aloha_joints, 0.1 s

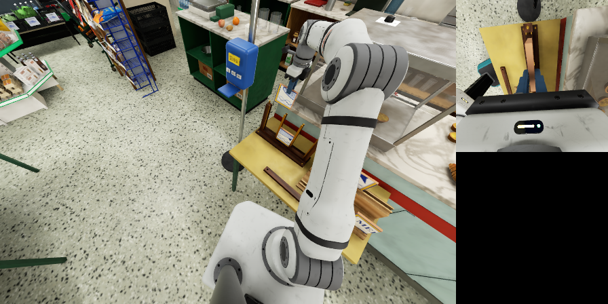R joints -18 39 66 -1 74 -51, 679 201 365, 1 -1 -100, 94 -35 1, 12. Torso joints 555. Base. Camera -14 182 812, 48 24 -84, 45 -89 0
[-0.317, 0.684, 1.157, -0.010, 1.296, -0.893, 0.10, 0.555, 0.000, 0.000, 0.000]

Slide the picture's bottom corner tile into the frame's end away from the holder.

[-0.330, 0.714, 1.154, -0.007, 1.264, -0.882, 0.00, 0.555, 0.000, 0.000, 0.000]
